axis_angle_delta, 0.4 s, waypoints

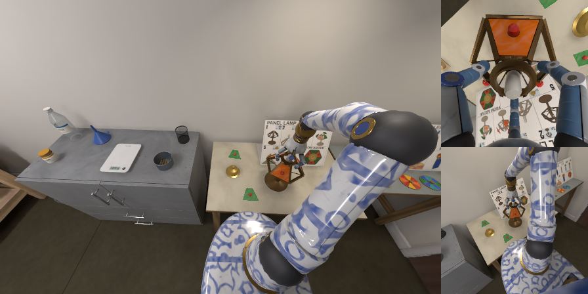R 478 -180 227, 3 -2 -100, 87 49 2, 90, tips 0 -54 147, 45 25 147, -46 26 147. Base. Camera 18 153 832, 66 2 -75, 3 -100 0

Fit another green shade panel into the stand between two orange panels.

position: -0.1 0.0 4.3; rotation: 0.58 0.81 0.02 0.1; gripper: 10.4; thumb: 0.0 -0.6 0.0; index: 0.7 0.5 0.0; middle: -0.6 0.3 0.0
base: 0.0 0.0 0.0
